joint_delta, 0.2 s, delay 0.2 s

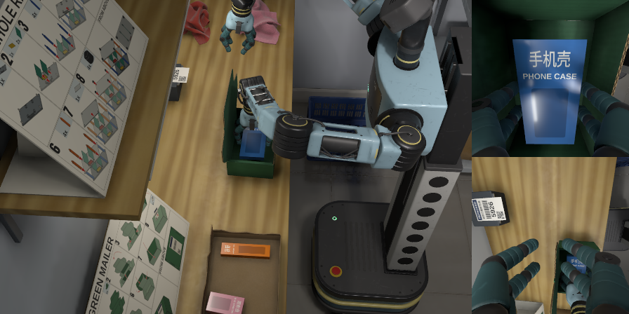R joints 123 44 -109 91 -73 89 46, 527 -221 1070, 13 -1 -99, -99 4 -13, 30, tips 19 -23 131, 19 23 131, -19 23 131, -19 -23 131. L joints 100 8 -113 84 104 -70 69, 460 -18 863, -1 1 -100, -100 4 1, 73, tips 19 44 131, 19 -46 131, -19 -45 131, -19 45 131. Torso joints 659. Base. Camera 372 1148 2235, 8 -62 -78, -100 -9 -3

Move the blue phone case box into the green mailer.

R500501500501500499500499t500500500i500500500m500500500r500500500 L457475467469471547504485t500496500i500509500m500507500r500492500
